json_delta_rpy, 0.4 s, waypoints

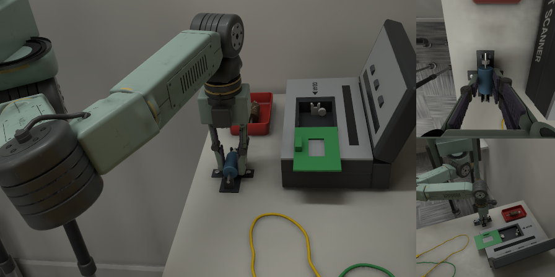R 566 44 33, 0 0 -100, 100 0 0, 26. Camera 710 -659 544, -21 82 -54, 98 17 -12

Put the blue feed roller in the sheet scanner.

{"arm": {"position": {"x": 0.9, "y": 0.4, "z": 15.0}, "grip": 0.00}}
